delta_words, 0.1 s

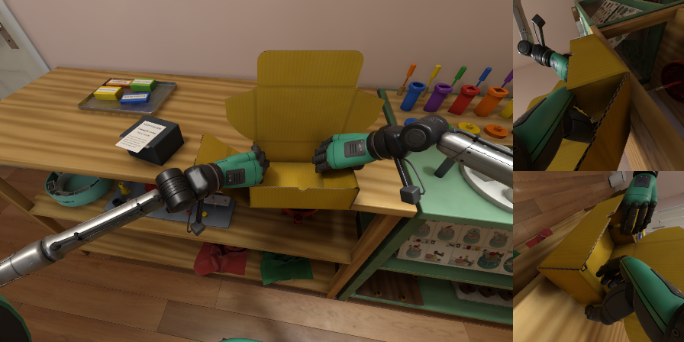R 194 433 402, 12 86 50, -99 9 9, 53, tips 15 15 125, 21 88 126, 4 79 125, -12 77 121, -27 84 110. L -13 418 408, 18 41 90, -98 7 16, 0, tips 14 -41 123, 22 -52 126, 5 -53 126, -13 -47 121, -27 -49 109. Base. Head 10 43. Camera 1335, -1 74 67, 100 1 0

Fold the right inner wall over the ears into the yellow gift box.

R right 5 down 9 away 1 tipnear 1 tipright 6 close 2t500504500i500501500m500502500r500495500l499498499 L left 1 down 8 away 2 tipleft 1t506470484i498520490m500509495r500500500l500500500 B500500500 E500499
